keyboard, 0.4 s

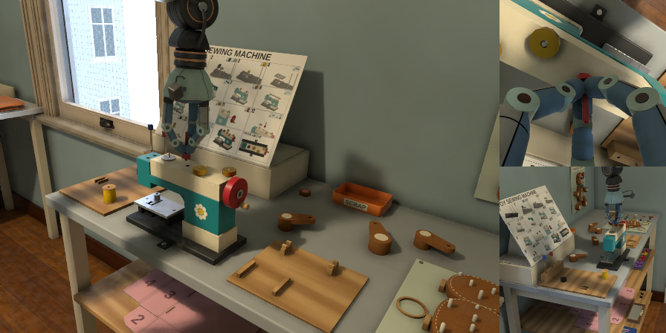R -111 245 712, -4 100 -7, -81 1 59, 0, tips 0 -6 146, 8 4 146, -7 4 146. Base. Camera 435, 2 37 93, 100 -5 0

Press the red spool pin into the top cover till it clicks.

> f2 e1
